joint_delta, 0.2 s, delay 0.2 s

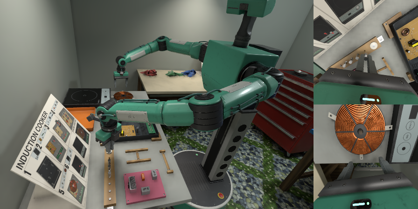R joints 87 58 -111 73 95 -67 -85, 636 -517 68, 0 0 -100, 99 17 0, 80. L joints 86 25 -107 64 94 -72 -5, 732 197 82, 0 1 -100, -70 -72 0, 11. Torso joints 681. Base. Camera 724 764 661, -27 -82 -50, -96 25 12

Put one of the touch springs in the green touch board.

R493496499494501507498500 L530498492634485494733489 T507
